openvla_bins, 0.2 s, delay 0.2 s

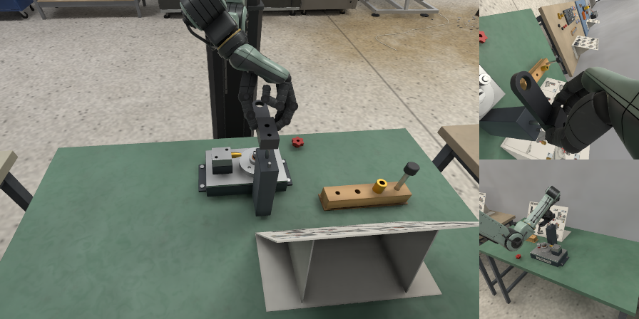R 60 -85 603, 3 95 30, 99 -6 9, 33, tips 20 29 148, 31 81 150, 8 81 150, -13 51 67. Base. Camera 677, 2 -68 -73

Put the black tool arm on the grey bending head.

128 129 128 128 128 128 41 128 128 128 128 128 128 128 128 128 128 128 128 128 128 128
